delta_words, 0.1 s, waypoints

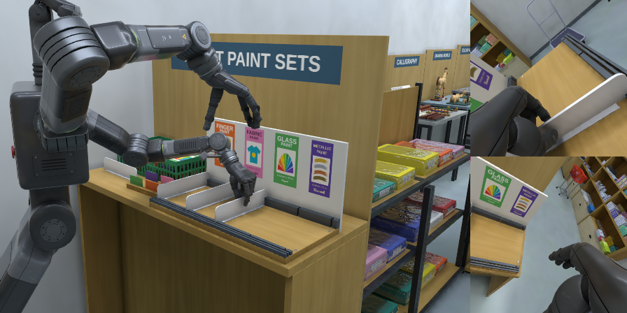R -9 209 1071, 0 100 0, 91 0 41, 96, tips 15 -12 123, 21 106 124, 4 106 125, -13 107 122, -28 104 102. L 34 551 1440, 8 99 -6, -73 10 68, 0, tips 15 -41 122, 16 -61 125, 7 -45 63, -10 -43 56, -22 -42 51. Base. Camera 613, 0 26 97, 100 -2 0

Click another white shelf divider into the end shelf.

R left 1 tipaway 0 L right 1 up 1 tipaway 0t500505500i499497500m500500502r500501502l500501501 B500500500
